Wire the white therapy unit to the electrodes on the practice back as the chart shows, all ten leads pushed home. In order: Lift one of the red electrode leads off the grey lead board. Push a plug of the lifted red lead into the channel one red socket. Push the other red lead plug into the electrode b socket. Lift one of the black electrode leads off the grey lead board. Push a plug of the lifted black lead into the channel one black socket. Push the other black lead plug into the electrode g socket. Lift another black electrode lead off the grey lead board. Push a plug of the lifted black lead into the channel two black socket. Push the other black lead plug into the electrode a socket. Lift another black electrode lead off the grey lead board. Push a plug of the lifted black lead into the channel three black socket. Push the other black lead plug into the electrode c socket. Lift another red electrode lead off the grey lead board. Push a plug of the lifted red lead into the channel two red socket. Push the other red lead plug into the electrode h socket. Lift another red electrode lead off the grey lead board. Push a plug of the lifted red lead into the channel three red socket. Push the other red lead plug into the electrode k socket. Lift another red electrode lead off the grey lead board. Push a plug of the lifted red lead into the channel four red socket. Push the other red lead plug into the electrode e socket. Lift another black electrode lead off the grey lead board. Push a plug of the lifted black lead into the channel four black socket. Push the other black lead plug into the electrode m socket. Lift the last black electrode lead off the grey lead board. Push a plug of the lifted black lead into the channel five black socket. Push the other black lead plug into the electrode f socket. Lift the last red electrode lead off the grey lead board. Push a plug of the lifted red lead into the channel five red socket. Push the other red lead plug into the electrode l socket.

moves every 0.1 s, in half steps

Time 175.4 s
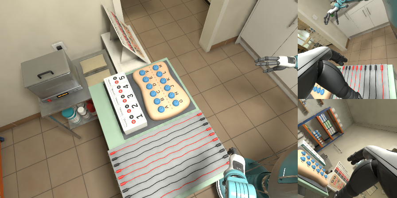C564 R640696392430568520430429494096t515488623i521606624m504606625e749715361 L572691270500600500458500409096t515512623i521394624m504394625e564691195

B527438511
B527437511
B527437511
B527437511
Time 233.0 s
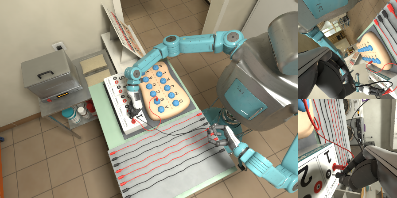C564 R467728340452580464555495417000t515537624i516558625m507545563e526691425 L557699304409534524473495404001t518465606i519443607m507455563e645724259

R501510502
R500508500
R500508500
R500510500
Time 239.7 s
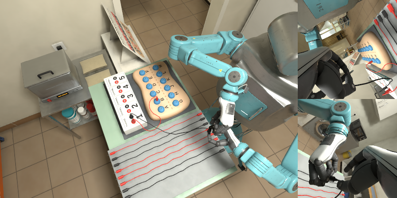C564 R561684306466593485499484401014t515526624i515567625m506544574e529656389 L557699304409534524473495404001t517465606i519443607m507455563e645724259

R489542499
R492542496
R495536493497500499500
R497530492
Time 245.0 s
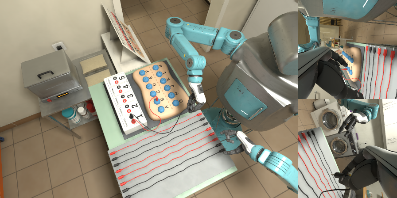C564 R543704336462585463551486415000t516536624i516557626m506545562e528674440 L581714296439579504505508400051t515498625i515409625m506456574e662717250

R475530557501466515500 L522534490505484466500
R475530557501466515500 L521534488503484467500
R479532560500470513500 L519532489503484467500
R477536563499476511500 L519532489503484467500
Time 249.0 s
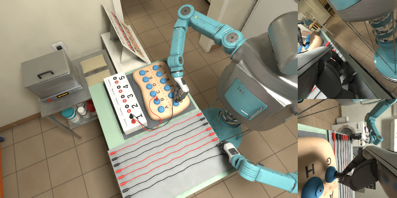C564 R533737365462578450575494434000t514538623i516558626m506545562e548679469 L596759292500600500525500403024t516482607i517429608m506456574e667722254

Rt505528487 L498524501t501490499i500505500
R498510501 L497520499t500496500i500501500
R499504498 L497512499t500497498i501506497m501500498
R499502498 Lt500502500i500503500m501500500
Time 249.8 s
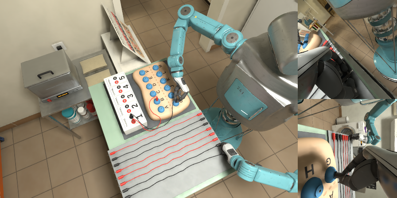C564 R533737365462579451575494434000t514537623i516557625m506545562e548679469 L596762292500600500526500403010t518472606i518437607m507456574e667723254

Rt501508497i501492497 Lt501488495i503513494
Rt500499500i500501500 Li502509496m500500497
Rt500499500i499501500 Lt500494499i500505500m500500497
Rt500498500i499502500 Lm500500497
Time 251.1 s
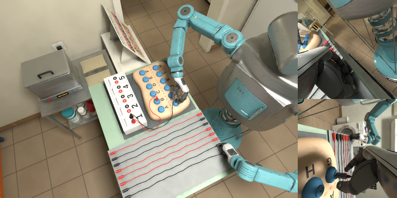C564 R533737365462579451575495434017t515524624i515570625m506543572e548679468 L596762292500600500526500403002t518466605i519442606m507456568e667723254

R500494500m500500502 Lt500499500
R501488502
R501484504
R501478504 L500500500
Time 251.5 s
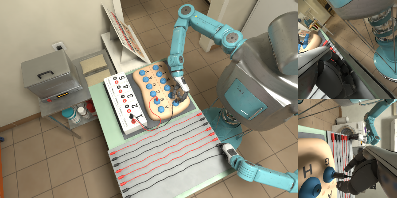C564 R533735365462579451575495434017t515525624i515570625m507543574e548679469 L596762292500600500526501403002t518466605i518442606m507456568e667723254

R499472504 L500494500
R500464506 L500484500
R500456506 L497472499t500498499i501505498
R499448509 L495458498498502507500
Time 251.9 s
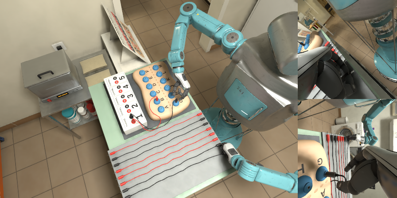C564 R533728366462579451575495434017t515525624i515570625m507543574e550676471 L596758292500600500526500403002t518466606i519442607m507456568e667722254

R498442507 L489446498498502513500t500497499i501506498m500500499
R498444501 L480430496496504520500t500496498
R499452492 L473416497497504527500t500495498i501507497m500499498
R502466476500502500500 L471410495496506531500t500494497i501508496
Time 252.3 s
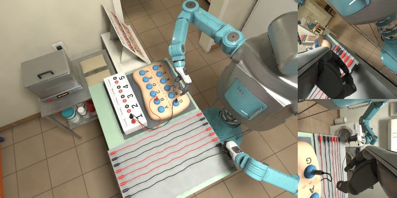C564 R533716366462579451575495434017t515525624i515570625m507543574e551675472 L591744291485599498523502403001t518466606i518443607m507456567e665719251

R508478461500506500500 L470408493494506532500
R515490444502506499500 L471406491494506532500t501492497i502509495m500500498
R519498432502506499500e445510445 L473402490496506531500
R523504424501508502500e442508436 L477400489495506529500t501491496i502510494m500500498e473478488
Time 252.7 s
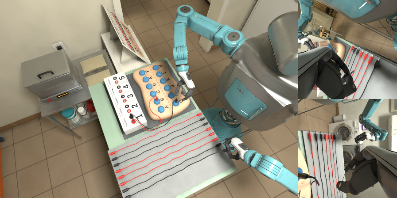C564 R535713356461580454572495431017t515525624i515570625m507543574e542677463 L584723290463593495518502402002t518466606i519443608m507456565e661713247

R526506423501508502500e443508429 L479398488495506529500
R531508424500506500500 L479396488497506528500
R533508425500506500500 L481396488497504528500
R536508426500508500500 L481396488495504529500t500491496m500499499
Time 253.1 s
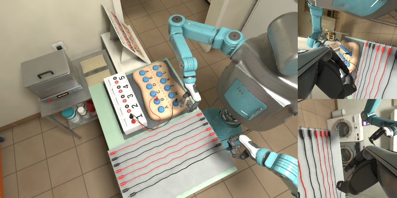C564 R541715339458579457568497427017t515525624i515570625m507543574e531679446 L579701287444583495514503401001t518466606i519443608m507456564e654707245

R539508429502508499500 L481396488495506529500
R540506433500508500500 L481396488495506529500
R541506435501508502500 L480396486497504528500
R540506438501508502500 L481398488497504528500
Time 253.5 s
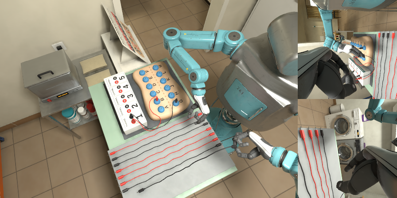C564 R549716325455580460564498423017t515525624i515570625m507543574e524683426 L575678284428569494510502400002t518466606i519443608m507455563e647698243

R540508439502508499500 L481398488495506527500
R539508442500506500500 L482404489495504523500
R538508445501506502500 L487410492498502520500
R536508445501506502500 L492420496498502513500
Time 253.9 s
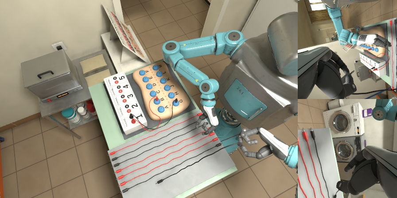C564 R557718312452580463560499420017t515525624i515570625m507543574e524686406 L570656282417556495506501400002t518466606i519443608m507455563e639688242

R533508444502506499500e513504421 L497430497
R526512447500506500500e516502431 L495444498
R519514451501504502500e516508444 L490456497
R510520456500502500500e517514456 L487466494
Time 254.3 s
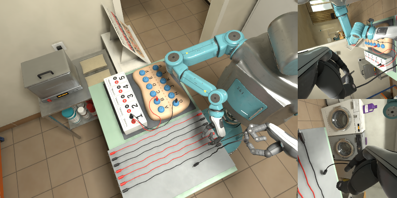C564 R563720301450580466556500417017t515525624i515570625m507543574e527687391 L569644281416554495505500400002t518466606i519443608m507455563e634678243

R505522460500502500500 L485470493
R500524464 L483474493
R497526467 L483474495
R495528468 L488472496
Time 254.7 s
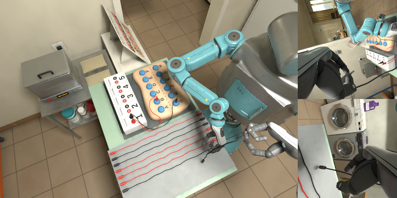C564 R563726293450580467555500417017t515525624i515570625m507543574e529691385 L566638280416554496505500400002t518466606i519443608m507455563e631673245

R495526468 L490470495
R495526466 L494470496
R495526468 L497470499
R495522472 L500476500
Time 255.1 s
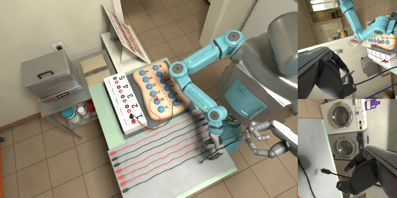C564 R562731285450580467555500417017t515525624i515570625m507543574e532694381 L564631279416554496505500400002t518466606i519443608m507455563e629667246

R497518478 L500484500
R499512484
R499508490 L500498500
hold
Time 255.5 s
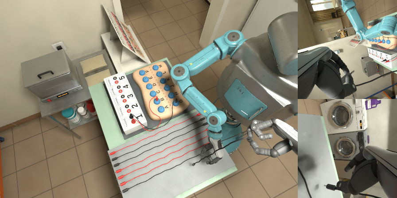C564 R562734282450580467555500417017t515525624i515570625m507543574e534695378 L564629279416554495506500400002t518466606i519443608m507455563e628665247

Lt500492497i502511493
R500500500
hold
hold
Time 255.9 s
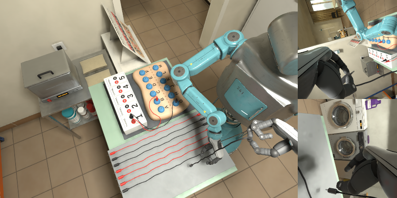C564 R561734282450580467555500417017t515525624i515570625m507543574e534695378 L564629279416554495506500400002t518466607i519444608m507455563e628665247

hold
hold
hold
hold
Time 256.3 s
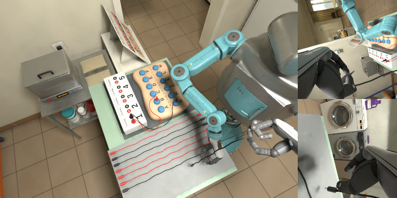C564 R561734282450580467555500417017t515525624i515570625m507543574e534695378 L564629279416554495506500400002t518466607i519444608m507455563e629665247

hold
hold
hold
hold
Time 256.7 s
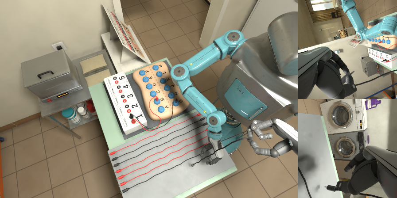C564 R562734282450580467555500417017t515525624i515570625m507543574e534695378 L564629279416554495506500400002t518466607i519444608m507455563e629665247

hold
hold
hold
hold
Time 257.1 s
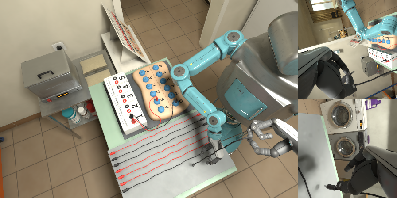C564 R561734282450580467555500417017t515525624i515570625m507543574e534695378 L564629279416554495506500400002t518466607i519444608m507455563e629665247

hold
hold
hold
hold
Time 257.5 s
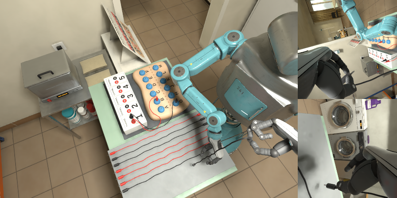C564 R561734282450580467555500417017t515525624i515570625m507543574e534695378 L564629279416554495506500400002t518466607i519444608m507455563e629665247

hold
hold
hold
hold
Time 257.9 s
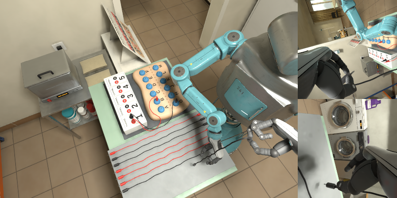C564 R561734282450580467555500417017t515525624i515570625m507543574e534695378 L564629279416554495506500400002t518466607i519444608m507455563e629665247

hold
hold
hold
hold
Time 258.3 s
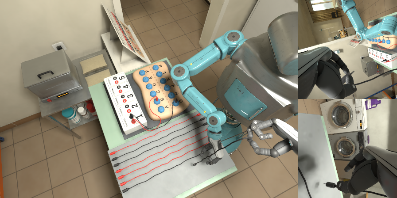C564 R561734282450580467555500417017t515525624i515570625m507543574e534695378 L564629279416554495506500400002t518466607i519444608m507455563e629665247

hold
hold
hold
hold
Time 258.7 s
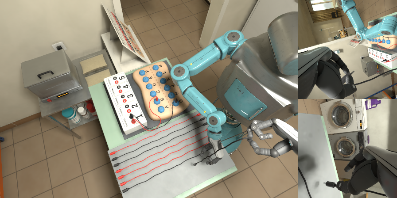C564 R561734282450580467555500417017t515525624i515570625m507543574e534695378 L564629279416554495506500400002t518466607i519444608m507455563e629665247

hold
hold
hold
hold
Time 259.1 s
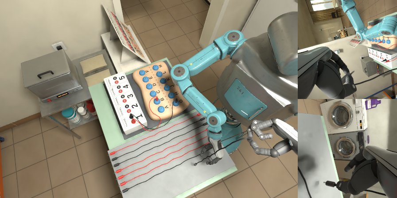C564 R561734282450580467555500417017t515525624i515570625m507543574e534695378 L564629279416554495506500400002t518466607i519444608m507455563e629665247

hold
hold
hold
hold
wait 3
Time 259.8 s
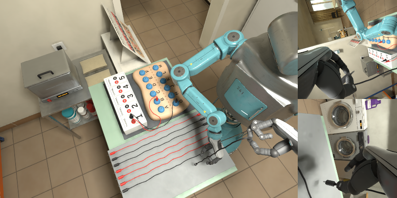C564 R561734282450580467555500417017t515525624i515570625m507543574e534695378 L564629279416554495506500400002t518466607i519444608m507455563e629665247

hold
hold
hold
R486504496498492501500
R475510494496486501500
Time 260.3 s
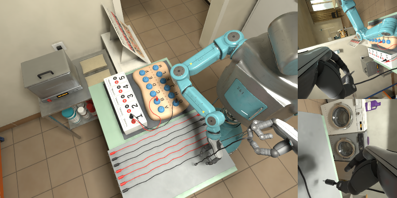C564 R560735281451580464558500419017t515525624i515570625m507543574e533695379 L564629279416554495506500400002t518466607i519444608m507455563e629665247

R470520492496488501500
R477530489498492501500
R483538489
R485538488
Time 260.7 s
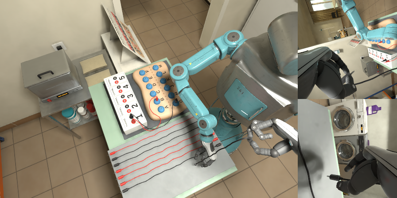C564 R555742279453579461562499422017t515525624i515570625m507543574e533697381 L564629279416554495506500400002t518466607i519444608m507455563e629665247

R486532490
R491526493
R496516495
hold
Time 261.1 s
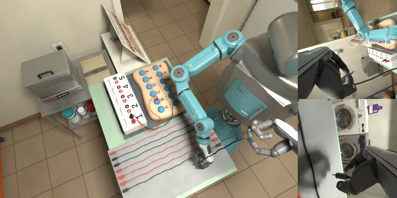C564 R553746277453579461562499422017t515525624i515570625m507543574e534699380 L564629279416554495506500400002t518466607i519444608m507455563e629665247

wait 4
Rt500504500i500496500
R499500503t500505500i500495500
Rt500505500
Rt500505500i500495500 Lt499492497i502511492
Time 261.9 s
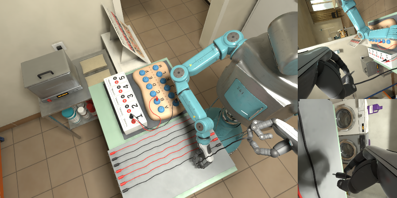C564 R553746278452579461562499422011t515529624i515566625m507543574e534699381 L564629279416554495506500400002t518466607i519444608m507455563e629665247

Rt500504500i501495500
Rt500504500i501495500
Rt500504500i501495500
Rt500504500i500495500 Lt502491496i496508494
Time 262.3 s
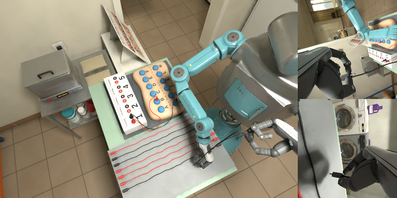C564 R553746278453579461562499422003t516533624i516560625m507543574e534699381 L564629279416554495506500400001t516467607i525446607m507455563e629665247

Rt500501500i500499500
Rt500507498i501493498m500500499
Rt501512496i502489496m500500497
Rt501507498i501493498
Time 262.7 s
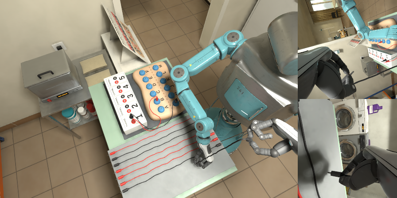C564 R553746278453579461562499422000t515539623i517554624m507543573e534699381 L564629279416554495506500400002t517467608i519444607m507455563e629665247

Rt500504499m500500497
Rt500503499i500497499m500500497
Rt499497502i499504502m500500503
Rt500499501i500502501
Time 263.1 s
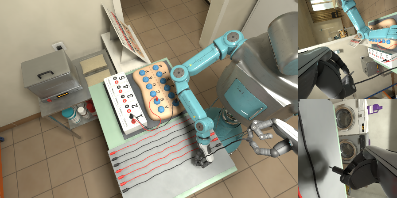C564 R553746278453579461562499422000t515540623i517553624m507543570e534699381 L564629279416554495506500400002t517467607i519444607m507455563e629665247

Rt500497501i499503501
hold
hold
Rt500497500i500503500
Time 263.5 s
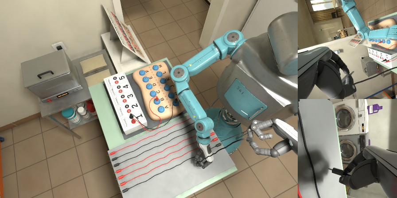C564 R553746278453579461562499422000t515538624i516556625m507543574e534699381 L564629279416554495506500400002t517467607i519444607m507455563e629665247

Rt500492500i499508500
Rt500488500i499512500
hold
hold
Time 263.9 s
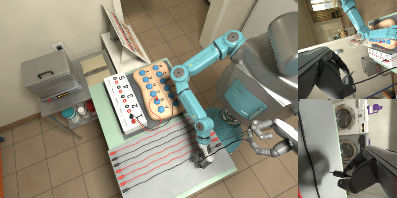C564 R553746278453579461562499422012t515528624i515566625m507544574e534699381 L564629279416554495506500400002t517467607i519444607m507455563e629665247

hold
hold
hold
hold
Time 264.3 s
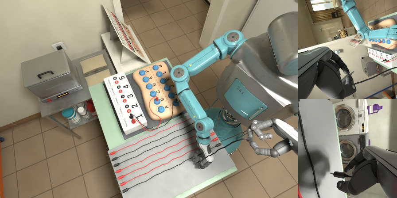C564 R553746278453579461562499422015t515525624i515568625m507544574e534699381 L564629279416554495506500400002t517467607i519444607m507455563e629665247

hold
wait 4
Lt502490495
hold
hold
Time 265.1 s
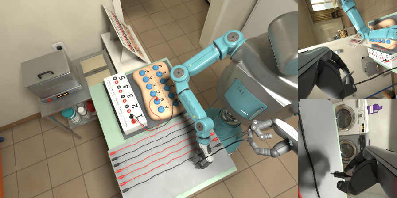C564 R553746278453579461562499422015t515525624i515568625m507544574e534699381 L564629279416554495506500400002t518467607i519445607m507455563e629665247

hold
hold
hold
hold
hold
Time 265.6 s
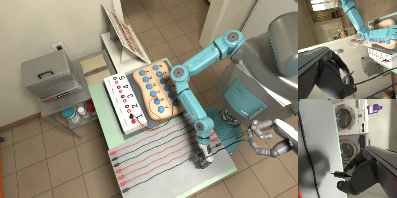C564 R553746278453579461562499422015t515525624i515568625m507544574e534699381 L564629279416554495506500400002t518467607i519445607m507455563e629665247

hold
R503500503502496499500
R506502506502494499500
hold
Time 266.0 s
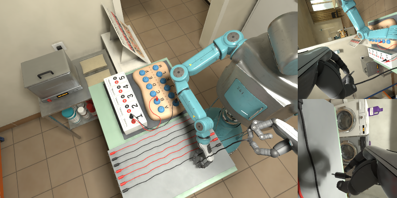C564 R554746278454579461564499423015t515525624i515568625m507544574e534699381 L564629279416554495506500400002t518467607i519445607m507455563e629665247

R503502501500498500500
hold
R500500500
hold
Rt500503500i500498500
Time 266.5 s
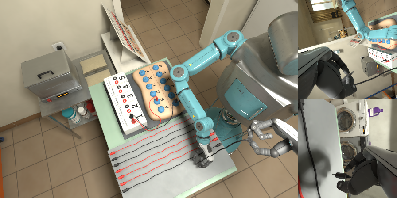C564 R554746278454579460565499424015t515525624i515568625m507544574e534699381 L564629279416554495506500400002t518467607i519445607m507455563e629665247

Rt500505500i500496500
Ri500496500
Rt500504500i500495500
Rt500503500i500495500
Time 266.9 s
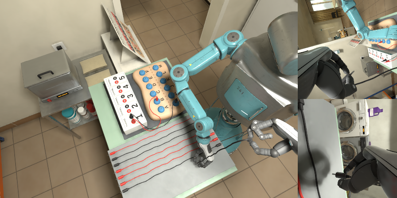C564 R554746278454579460565499424008t515530624i515563625m507544574e534699381 L564629279416554495506500400002t518467607i519445607m507455563e629665247

Rt500503500i500495500
Rt500503500i501495500
Rt500503500i501495500
Rt500504500
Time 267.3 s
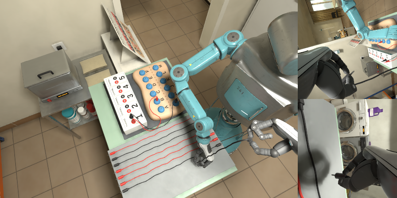C564 R554746278454579460565499424003t515533624i516558626m507544574e534699381 L564629279416554495506500400002t518467607i519445607m507455563e629665247

Rt500501500i500499500
Rt501506498i501493497m500500499
Rt501512496i502487495m500500497
Rt502516494i503484493 Li502509495
